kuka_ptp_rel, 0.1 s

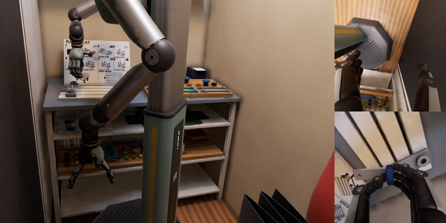R joints 82 41 -113 85 -61 -4 33, 536 -288 916, 0 -1 -100, -19 98 -1, 11, tips 0 -15 144, 23 14 146, 0 14 146, -23 14 146. L joints -49 2 0 97 0 -48 -131, 74 251 671, 0 2 -100, 66 75 2, 126, tips 0 76 145, 23 -74 147, 0 -74 147, -23 -74 147. Torso joints 904. Base. Camera -475 990 1301, 32 -88 -35, -93 -36 6

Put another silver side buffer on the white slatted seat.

R: PTP_REL {A1 -0.21, A2 -0.77, A3 1.27, A4 -0.86, A5 -1.11, A6 0.06, A7 4.44}
R: GRIP(0.0)
